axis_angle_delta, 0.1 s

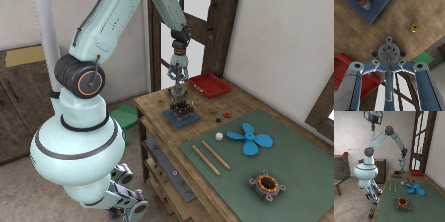R 464 136 97, 0 0 -100, -24 97 0, 4, tips 0 -11 132, 9 5 132, -8 4 132. Base. Camera -101 -642 666, 42 65 -63, 85 -53 1

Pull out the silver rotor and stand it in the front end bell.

position: 0.0 0.0 0.0; gripper: 0.0; thumb: 0.0 0.3 -0.2; index: -0.4 -0.2 -0.3; middle: 0.4 -0.3 -0.3
base: 0.0 0.0 0.0
